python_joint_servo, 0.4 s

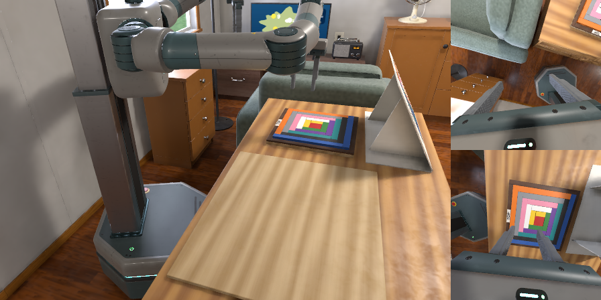R joints 91 25 -81 94 -89 99 5, 624 -88 180, -1 0 -100, 90 -44 0, 60. L joints 108 68 -79 125 112 -108 62, 433 361 293, 0 0 -100, 0 -100 0, 128. Torso joints 581. Base. Camera 276 -1203 595, 5 86 -51, 100 -7 -3
right.servo_j([1.586, 0.428, -1.417, 1.634, -1.546, 1.731, 0.094])
right.gripper.move(0.060)
left.servo_j([1.878, 1.183, -1.384, 2.187, 1.950, -1.879, 1.076])
left.gripper.move(0.128)
torso.move(0.581)
base.move(0.000, 0.000, 0.000)

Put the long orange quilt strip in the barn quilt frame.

finish()
